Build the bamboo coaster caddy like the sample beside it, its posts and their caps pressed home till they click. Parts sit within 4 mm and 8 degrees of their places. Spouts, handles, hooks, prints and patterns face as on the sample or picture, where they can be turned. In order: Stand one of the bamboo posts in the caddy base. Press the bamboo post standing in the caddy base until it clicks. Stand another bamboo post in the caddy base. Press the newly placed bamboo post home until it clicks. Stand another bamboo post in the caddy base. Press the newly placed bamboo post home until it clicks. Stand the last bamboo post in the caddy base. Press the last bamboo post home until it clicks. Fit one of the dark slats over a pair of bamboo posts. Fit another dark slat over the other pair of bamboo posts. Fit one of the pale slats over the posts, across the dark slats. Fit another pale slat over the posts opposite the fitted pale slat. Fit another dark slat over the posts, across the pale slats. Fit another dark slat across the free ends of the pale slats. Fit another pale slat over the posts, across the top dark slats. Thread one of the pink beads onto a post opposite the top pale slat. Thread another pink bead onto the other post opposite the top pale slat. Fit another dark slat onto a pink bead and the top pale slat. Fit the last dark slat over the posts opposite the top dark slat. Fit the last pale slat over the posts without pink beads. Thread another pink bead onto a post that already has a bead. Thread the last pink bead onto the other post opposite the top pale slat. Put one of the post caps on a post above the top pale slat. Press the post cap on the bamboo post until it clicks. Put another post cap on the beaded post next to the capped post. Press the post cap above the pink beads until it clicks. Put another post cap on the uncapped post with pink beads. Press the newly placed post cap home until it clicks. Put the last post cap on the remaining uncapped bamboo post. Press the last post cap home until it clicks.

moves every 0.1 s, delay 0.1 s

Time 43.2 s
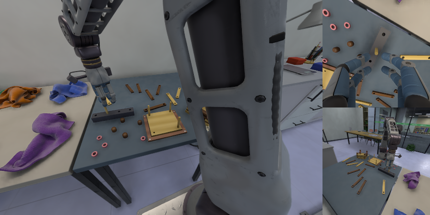C539 R436566345500600500432500573024t519480646i518520647m482520646r482480646e504475286 E480539

hold
hold
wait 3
R500508500t500501500i500498500m500499500r500501500
R500516501t500505500i500494500m500495500r500505500
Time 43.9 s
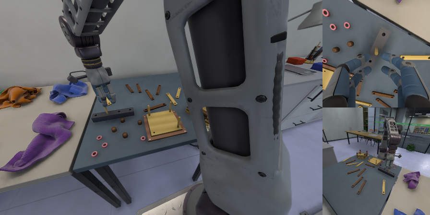C539 R436566345499600500432500573024t519480646i518520647m482520646r482480646e504475286 E480539

R500517501
R500513500t500505500i500494500m500495500r500505500
R500509500t500505500i500494500m500495500r500505500
R500505500t500505500i500494500m500495500r500505500
